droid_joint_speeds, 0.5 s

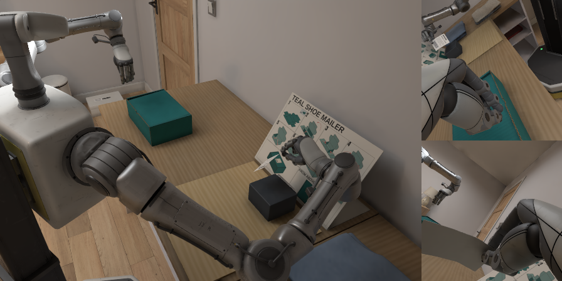R joints 17 58 7 84 140 -72 -71, 601 -397 194, 31 74 -60, 23 55 80, 0, tips 18 45 133, 18 57 135, 7 48 68, -11 47 60. L joints 75 75 -68 82 134 -90 -87, 601 395 220, -1 0 -100, 36 93 -1, 0, tips 18 -45 134, 25 -56 135, 6 -54 135, -11 -55 131. Torso joints 699. Base. Camera -235 -761 857, 64 51 -57, 62 -78 0

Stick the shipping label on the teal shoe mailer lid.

[0.02, -0.16, -0.24, 0.52, -0.18, 0.57, 0.17, 1.00, 0.000, 0.000, 0.000, 0.000, 0.000, 0.000, 0.000, 0.000, 0.000, 0.000, 0.000, 0.000, 0.00, -0.04, 0.00, -0.04, -0.02, 0.00, -0.01, 0.99, 0.000, 0.000, 0.000, 0.000, 0.000, 0.000, 0.000, 0.000, 0.000, 0.000, 0.000, 0.000, 0.002, 0.000, 0.000, 0.000]
